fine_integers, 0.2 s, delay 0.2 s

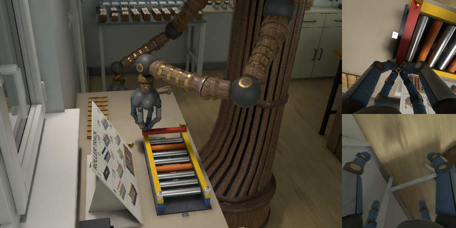R 417 -621 559, 0 0 -100, 0 100 0, 195, tips 0 -110 179, 109 0 179, 0 109 179, -109 0 179. L 621 81 889, 1 0 -100, -61 79 0, 12, tips 0 16 178, 17 0 179, 0 -17 179, -15 0 178. Base. Camera 1288 1249 1753, -48 -71 -51, -84 55 3
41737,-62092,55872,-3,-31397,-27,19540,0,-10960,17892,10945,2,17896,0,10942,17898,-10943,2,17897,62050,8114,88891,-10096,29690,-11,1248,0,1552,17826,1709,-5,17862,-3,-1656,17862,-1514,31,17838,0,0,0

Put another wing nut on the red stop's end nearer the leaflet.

41752,-62082,55869,-3,-31390,-30,19540,0,-10955,17894,10935,2,17900,0,10935,17900,-10935,2,17900,61974,8148,88014,-10097,29694,-14,0,100,652,17426,116,-76,16967,142,-157,17057,-204,29,17130,1,1,-2
